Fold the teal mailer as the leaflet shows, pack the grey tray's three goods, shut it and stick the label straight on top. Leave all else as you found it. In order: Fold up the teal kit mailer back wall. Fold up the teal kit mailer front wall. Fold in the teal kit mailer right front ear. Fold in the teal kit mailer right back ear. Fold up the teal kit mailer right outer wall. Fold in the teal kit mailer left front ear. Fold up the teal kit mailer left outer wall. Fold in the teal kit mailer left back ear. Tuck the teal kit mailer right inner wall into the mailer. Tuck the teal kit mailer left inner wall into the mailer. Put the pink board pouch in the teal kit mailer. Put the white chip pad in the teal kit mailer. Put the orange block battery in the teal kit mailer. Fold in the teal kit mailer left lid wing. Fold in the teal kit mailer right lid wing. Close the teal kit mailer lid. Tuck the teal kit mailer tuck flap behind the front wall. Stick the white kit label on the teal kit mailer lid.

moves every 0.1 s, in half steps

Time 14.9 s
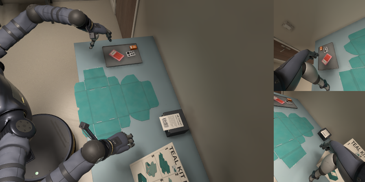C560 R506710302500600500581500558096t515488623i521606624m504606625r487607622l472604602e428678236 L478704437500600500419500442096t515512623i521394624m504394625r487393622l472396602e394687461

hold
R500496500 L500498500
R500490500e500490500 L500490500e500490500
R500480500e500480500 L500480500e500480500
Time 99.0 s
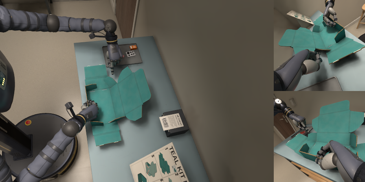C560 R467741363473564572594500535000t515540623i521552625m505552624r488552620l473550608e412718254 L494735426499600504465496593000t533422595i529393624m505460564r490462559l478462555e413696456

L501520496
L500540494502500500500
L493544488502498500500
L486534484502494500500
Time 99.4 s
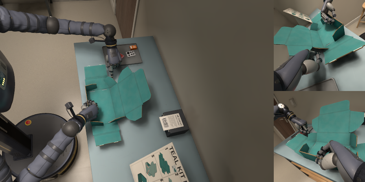C560 R467741363473564572594500535000t515540623i521552625m505552624r488552620l473550608e412718254 L494742424498600504464495593000t533422595i529393624m505460564r490462559l478462555e412699455

L474510479496490499500
L465490477491488496500
Rr500497498l501500500 L464488470487486493500
L470498465484488492500
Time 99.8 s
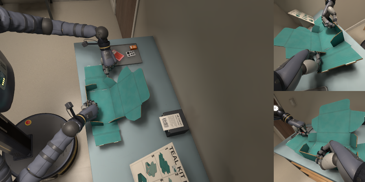C560 R467741363473564572594500535000t515540623i521552625m505552624r487552620l473550608e412718254 L487742418502600497455503589000t533422595i529394624m505460564r490462559l478462555e403703457

L475504461484488492500
L480508456484488492500i500496498
L485514453484486492500i500496497
L492518450484484492500i501495497
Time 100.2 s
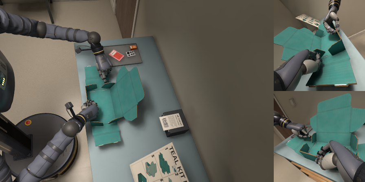C560 R467741363473564572594500535000t515540623i521552625m505552624r487552620l474550608e412718254 L483744408509599486447517583000t533422595i528395624m505460564r490462559l478462555e394709456

Rr501498499l499501500 L504520453484484490500i501495496
L513522458486484490500i502494495
L519524466491484494500i501495495
L521522472497484495500i501495495
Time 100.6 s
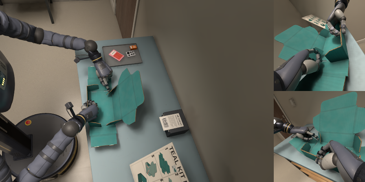C560 R467741363473564572594500535000t516540623i521553625m505552624r488551619l473551608e411718254 L486748399517596479438527574000t533422595i529390620m505460564r490462559l478462555e390715450

L514514485499490498500i501494496
L505506495i500498499
hold
L497496503502502500500i500501501
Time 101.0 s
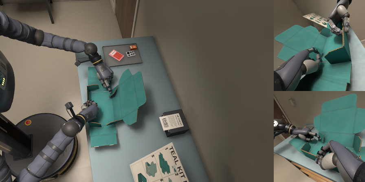C560 R467741363473564572594500535000t516540623i521553625m505552624r488551619l472551608e411718254 L488750398518596479437528572000t533422595i529387618m505460564r490462559l478462555e390717448

L486484521505510503500i500501501
L477472540509520506500i500501502
L482470553514524510500i499501502
L492470556515522512500i499502502
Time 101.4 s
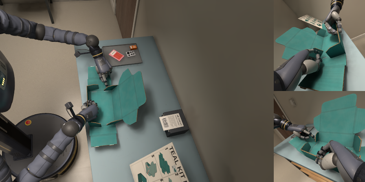C560 R467741363473564572594500535000t516540623i521553625m505552624r488551619l472551608e411718254 L484744407511598485446519582000t533422595i529388620m505460564r490462559l478462555e392712454

L506466557517518513500
L513458555518516511500
L498446531507512506500
L478440505496510501500
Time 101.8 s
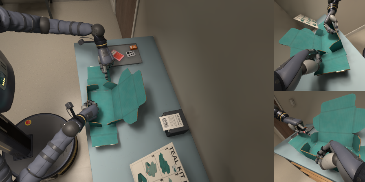C560 R467741363473564572594500535000t516540623i521553625m505552624r488551619l472551608e411718254 L484734416504600492455509589000t533422595i529390621m505460564r490462559l478462555e399704459

L467438492493508496500
L469444490495508497500
L481464493496506499500
L493482496
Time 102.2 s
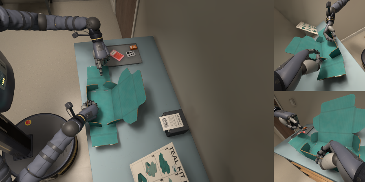C560 R467741363473564572594500535000t516540623i521553625m505552624r488551619l472551608e411718254 L479724414506599488459513590000t533422595i529390621m505460564r490462559l478462555e396702462

hold
Ri499486494m499493497r500499500
hold
hold
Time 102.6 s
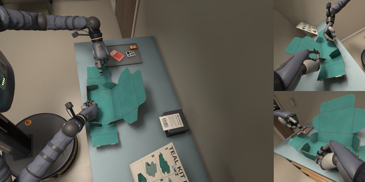C560 R467741363473564572594500535000t516540623i522553625m503552625r488551620l472551608e411718254 L478724414506599488459513590000t533422595i529390621m505460564r490462559l478462555e396702463

Lt499502502i500501501m500500501
Ri498487494m501494497 Lt498515515i498502501m500501512r500502504l501501500
Lt493547531i495503503m500490541r500501528l502504514
Lt488573527i493506503m499459556r498479555l500494540
Lt487565513i495503502m499436544r497443556l495460551
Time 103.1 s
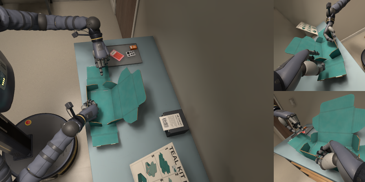C560 R467741363473564572594500535000t516540623i523553625m503552625r488551620l472551608e411718254 L478724414506599488459513590029t527465625i524392623m505450606r490463591l478468574e396702463

Lt488546499m499446519r498432532l491430530
Lt493523496l496446507
Lm500490499l498475495
Lr500493498l501493497
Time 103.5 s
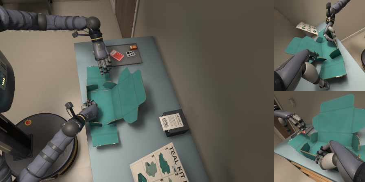C560 R467741363473564572594500535000t516540623i523553625m503552625r488551620l472551608e411718254 L478724414506599488459513590096t515511623i521395625m504396625r488396623l473402605e396702463

Lm500498500l500496498
L499498498499502498500t500495501i500506501m500507500r500504499l499500500
L492496490498508493500t500486501i500512501m500513500r500511500l500508504
L486494482499512489500t500485501i500510500m500512500r500512500l500511504
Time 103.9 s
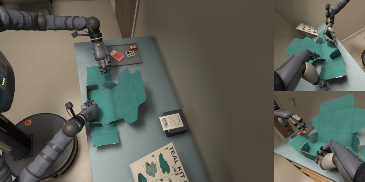C560 R467741363473564572594500535000t516540623i523553625m503552625r488551620l472551608e411718254 L478724413507599487462515591089t515506624i521403627m504401625r488400622l473403606e396702463

L485492478497514487500t500488500i500507499m500512500r500512500l500512503
L485492478498514485500t500488500i500508499m500512500r500512500l500510501
L487492478498514485500t500487500i500511500m500512500r500512500l500513500
L488494476500514485500t500488500i500511500m500512500r500512500l500512500
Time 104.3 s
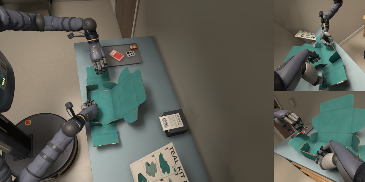C560 R467741363473564572594500535000t516540623i523553625m503552625r488551620l472551608e411718254 L475722408517597484474520594058t515489625i521415625m504417625r488416622l473419609e393704462

L492498475500514485500t500490500i500512500m500512500r500512500l500506500
L501502473502512486500t500491500i500512500m500510500r500511500l500504500
L511510472506508485500t500498500i500506500m500505500r500505500
L520516470508506484500t500497500i500504500m500503500r500503500
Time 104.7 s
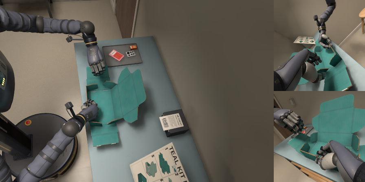C560 R467741363473564572594500535000t516540623i523553625m503552625r488551620l472551608e411718254 L475722402526595484484520597034t515478625i521429626m504430625r488429622l473427609e393705461

L530522471512502486500t500497499i500503499l500501500
L538526473514498487500t499500500i500502500
L539528475511498488500t500496499i500503499m500501499
L536530478511498490500t500501500i500500501m499500500
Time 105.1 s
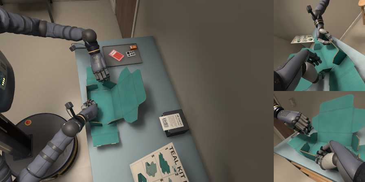C560 R467741363473564572594500535000t516540623i523553625m503552625r488551620l472551608e411718254 L483728397535593493486513598030t515476624i521431625m504431625r488430622l472428609e398708456

L531532485508498494500t500499500i500499500m500499500
L523534491503498495500
L518534494
L516532496
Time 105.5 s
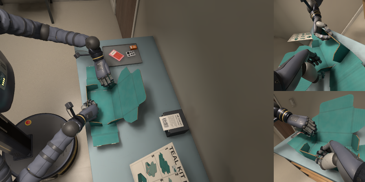C560 R467741363473564572594500535000t516540623i523553625m503552625r488551620l472551608e411718254 L489735394538592496485510598030t515476624i521430625m504430625r488430622l472428609e400710452

L517532498
Ri497486494m501493496r500499500 L515532498
L511526497
L508520500
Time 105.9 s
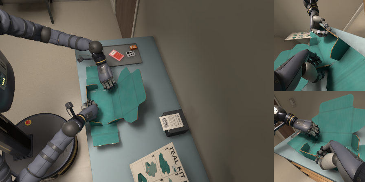C560 R467741363473564572594500535000t516540623i523553625m504552624r488551620l472551608e411718254 L492742394538592496485510598030t515475624i521430625m504430625r488430622l472428609e402711449

hold
hold
hold
L500500500t500496500i500504500m500504500r500505500l500505500
hold
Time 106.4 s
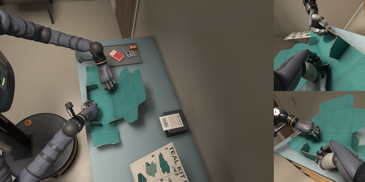C560 R467741363473564572594500535000t516540623i523553625m504552624r488551620l472551608e411718254 L493743394539592496485510598028t515475624i521431625m504431625r488431622l472429609e402711448

L500500498t500496500i500504500m500504500r500505500l500505500
Lt500497500i500504500m500504500r500505500l500505500
Lt500497500i500504500m500504500r500505500l500505500
Lt500497500i500504500m500505500r500505500l500505500
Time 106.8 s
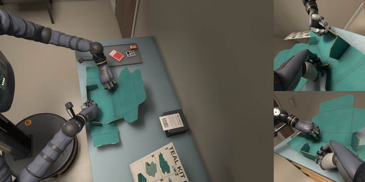C560 R467741363473564572594500535000t516540623i523552625m504552624r488551620l472551608e411718254 L493743394539592496485510598018t515470624i521437625m504437625r488438622l472436609e402711448

Lt500497500i500505500m500505500r500505500l500505500
Lt500496500i500505500m500505500r500505500l500505500
Lt500496500i500505500m500505500r500506500l500505500
Lt500496500i500505500m500505500r500506500l500505500
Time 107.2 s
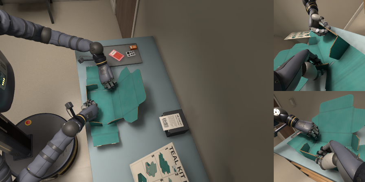C560 R467741363473564572594500535000t516540623i523553625m504552624r488551620l472551608e411718254 L493743394539592496485510598008t515466624i521443625m504443625r488444622l472443609e402711448

Ri497485493r500498499 Lt500496500i500505500m500505500l500505500
Lt499500500i500505500m500505500r500501500
Lt500492497i499504498m500501499r500503499l501503500
Ri499484492 Lt502480492i499509495m500503497r500504498
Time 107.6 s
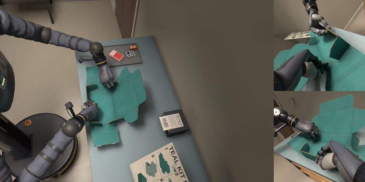C560 R467741363473564572594500535000t515540623i520553625m504552624r487551620l472551608e411718254 L493743394539592496485510598001t515464624i521449625m504448625r487447622l472448609e402711448

Lt504469486i499513493m500506496r501506497
Lt504471486i499515493m500507496
Li498516492m501508496
Lt503473487i497517492l500501500
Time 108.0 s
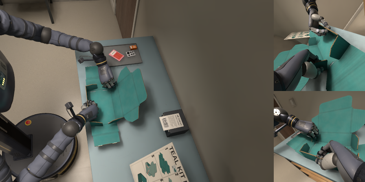C560 R467741363473564572594500535000t515540623i521552625m504552624r487551620l472551608e412718254 L493743394539592496485510598000t517460623i524448625m504448624r488448622l473449609e402711448

hold
L499500498t501472486i493516492
hold
hold
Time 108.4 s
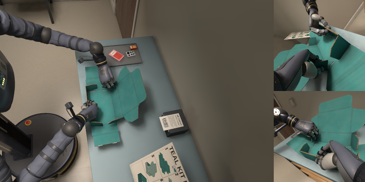C560 R467741363473564572594500535000t515540623i521552624m504552624r487551620l472551608e412718254 L493743394539592496485510598000t517460623i524448625m505448624r488449621l473450609e402711448

L500500498
hold
L499500498501500496500i495518491
L493502496503500486500
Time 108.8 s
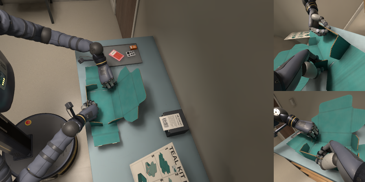C560 R467741363473564572594500535000t515540623i521552624m504552624r487551620l472551608e412718254 L493743393540592497486510598000t517460623i524448625m505448624r488449621l473450609e402711448

L486504497504500476500
L484506498505500470500
L484508498505500470500
L486508498505500470500
